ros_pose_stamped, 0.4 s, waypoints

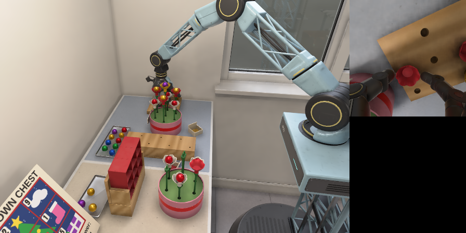R 732 -402 55, -2 -3 -100, -43 -90 4, 52, tips 0 -39 176, 30 124 157, 0 36 178, -30 122 159. Base. Camera 473 820 786, 13 -83 -54, -99 -16 0
pose: {position: {x: 0.7318, y: -0.4021, z: 0.0548}, orientation: {x: 0.975, y: -0.219, z: -0.006, w: 0.017}}
gripper: {position: 0.0524}
thumb: {thumb_x: 0.0000, thumb_y: -0.0393, thumb_z: 0.1761}
index: {index_x: 0.0303, index_y: 0.1244, index_z: 0.1570}
middle: {middle_x: 0.0000, middle_y: 0.0364, middle_z: 0.1781}
ring: {ring_x: -0.0303, ring_y: 0.1219, ring_z: 0.1595}
base: {forward: 0.0000, left: 0.0000, turn_left: 0.000}

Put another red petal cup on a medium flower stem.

pose: {position: {x: 0.7314, y: -0.4021, z: 0.0542}, orientation: {x: 0.975, y: -0.220, z: -0.005, w: 0.017}}
gripper: {position: 0.0470}
thumb: {thumb_x: 0.0000, thumb_y: -0.0358, thumb_z: 0.1761}
index: {index_x: 0.0303, index_y: 0.1248, index_z: 0.1571}
middle: {middle_x: 0.0000, middle_y: 0.0329, middle_z: 0.1781}
ring: {ring_x: -0.0303, ring_y: 0.1249, ring_z: 0.1565}
base: {forward: 0.0000, left: -0.0001, turn_left: 0.000}
